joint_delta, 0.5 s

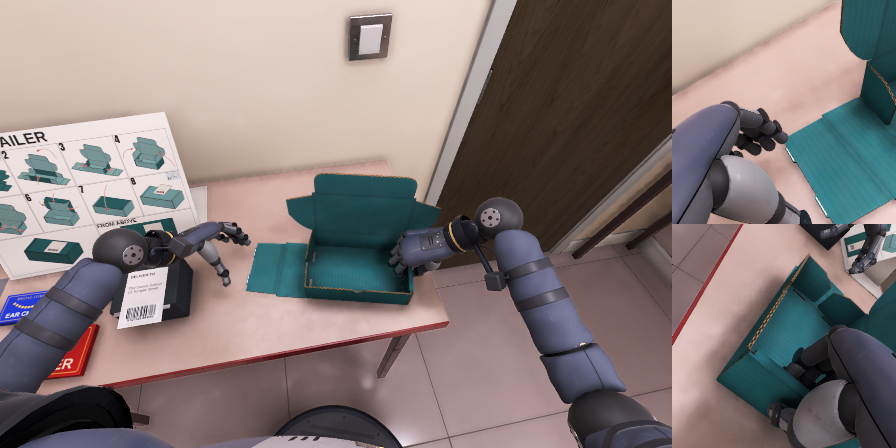R joints 21 20 -26 92 65 -87 -71, 456 -94 36, 3 7 -100, -15 99 6, 3, tips 15 39 122, 20 58 124, 4 58 123, -12 58 120, -27 58 109. L joints -15 43 1 113 60 -51 13, 428 274 55, -3 -45 -89, -100 8 -1, 83, tips 15 5 124, 21 -92 125, 4 -94 125, -12 -97 121, -27 -91 108. Torso joints 810. Base. Head 9 54. Camera 121 11 661, 58 9 -81, 15 -99 0

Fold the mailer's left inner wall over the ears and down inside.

R467502567439620519388497t504528486i500481493m501490496r500498499l500499500 L485490490490445539470462t499482500i500519500m500522500r500523500l500519502
